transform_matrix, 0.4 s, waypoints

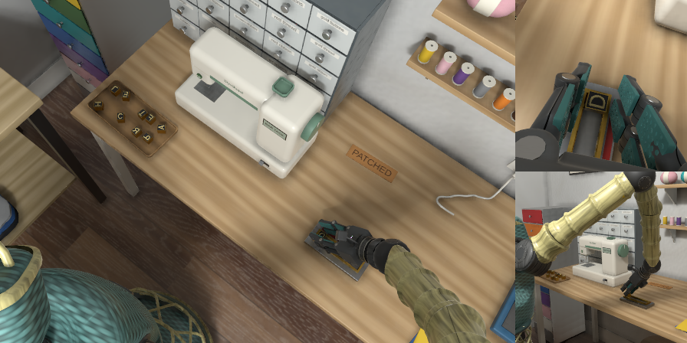R 566 -370 60, 14 67 -73, 98 -21 0, 34. Camera 176 -281 1286, 36 11 -93, 44 -90 6
matrix: 0.150 0.979 0.141 0.566 0.713 -0.206 0.670 -0.370 0.685 0.000 -0.729 0.060; gripper: 0.034

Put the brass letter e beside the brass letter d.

matrix: 0.151 0.978 0.146 0.565 0.715 -0.210 0.667 -0.370 0.683 0.003 -0.731 0.071
